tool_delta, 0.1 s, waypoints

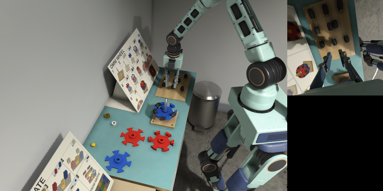R 154 924 1197, 0 100 -1, 97 0 -26, 31. Base. Camera 996, 0 65 76, 100 0 0

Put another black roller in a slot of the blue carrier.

R537506512500501490500 B500500500
